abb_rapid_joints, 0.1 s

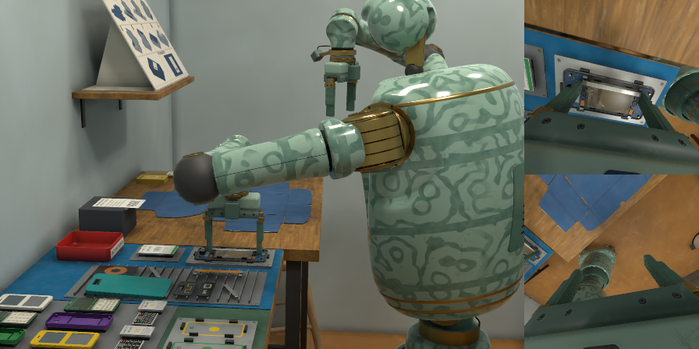R joints 132 61 -88 120 -113 135 -167, 393 -267 292, 0 0 -100, 0 -100 0, 110. L joints 87 38 -88 112 110 -106 45, 455 137 24, 0 -1 -100, -90 -44 0, 101. Torso joints 242. Base. Camera -394 1418 548, 51 -83 -23, -85 -52 1
T_ROB_R: MoveAbsJ [132.0,60.8,-88.1,120.1,-112.8,134.9,-166.7], vmax, fine, tool0;
T_ROB_R: g_MoveTo 110.0;
T_ROB_L: MoveAbsJ [86.7,37.5,-87.6,112.3,109.7,-106.3,44.6], vmax, fine, tool0;
T_ROB_L: g_MoveTo 100.7;
Set_torso [241.9];
Set_base [0.0,0.0,0.0];

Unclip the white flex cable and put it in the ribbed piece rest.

T_ROB_R: MoveAbsJ [132.1,60.8,-88.1,120.0,-112.8,135.0,-166.8], vmax, fine, tool0;
T_ROB_L: MoveAbsJ [87.0,37.4,-87.7,112.2,110.0,-106.5,44.8], vmax, fine, tool0;
T_ROB_L: g_MoveTo 91.7;
Set_base [0.0,0.1,0.0];
